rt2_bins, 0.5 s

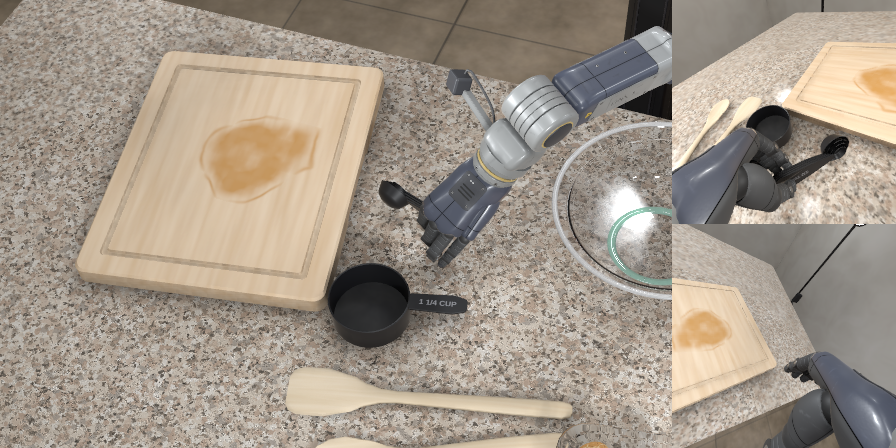R 592 2 256, 0 0 -100, 100 0 0, 96, tips 15 -12 123, 21 106 124, 4 106 125, -13 107 122, -28 104 102. L 571 492 85, -5 -36 -93, -94 -30 17, 8, tips 16 -39 124, 21 -62 126, 4 -60 126, -13 -86 122, -29 -93 108. Camera 905 1315 1264, -14 -59 -80, -93 36 -11

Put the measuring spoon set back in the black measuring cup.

0 128 128 128 128 128 128 0 128 128 128 128 128 128 128 128 128 128 128 128 128 128 128 137 122 137 129 144 182 255 128 128 128 128 128 128 128 128 128 128 128 128 128 128 128
